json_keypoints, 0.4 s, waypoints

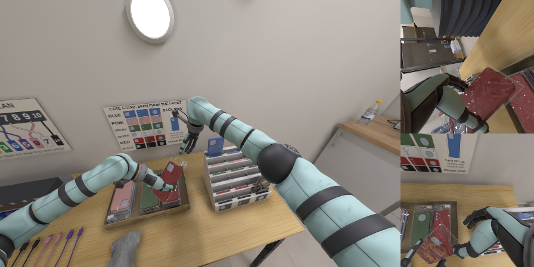R 523 124 289, -50 42 -76, 74 -25 -62, 46, tips 13 10 105, 21 68 105, 6 69 105. L 436 189 195, 67 -23 -70, 47 87 16, 76, tips 13 6 104, 17 -82 105, 3 -82 105. Base. Head 6 32. Camera 109 13 674, 82 9 -57, 11 -99 0
{"right": {"points": [582.4, 74.0, 380.5, 498.6, 132.7, 309.7, 547.2, 116.0, 268.8], "thumb": [13.0, 10.4, 104.5], "index": [20.6, 68.4, 105.2], "middle": [5.7, 68.9, 105.1]}, "left": {"points": [354.9, 216.9, 279.4, 458.0, 230.5, 202.7, 413.3, 147.0, 187.7], "thumb": [13.3, 6.5, 104.3], "index": [17.3, -81.7, 105.2], "middle": [3.0, -82.3, 105.0]}, "base": [0.0, 0.0, 0.000], "head": [0.106, 0.557]}

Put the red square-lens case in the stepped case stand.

{"right": {"points": [583.1, 76.7, 377.1, 499.9, 135.8, 306.1, 548.4, 118.7, 265.3], "thumb": [13.1, 10.3, 104.5], "index": [20.5, 68.0, 105.1], "middle": [5.6, 68.3, 105.1]}, "left": {"points": [353.5, 215.3, 279.4, 454.0, 221.4, 202.5, 415.7, 151.3, 189.5], "thumb": [13.6, -6.4, 106.2], "index": [17.1, -73.2, 106.2], "middle": [3.1, -78.7, 105.6]}, "head": [0.106, 0.559]}
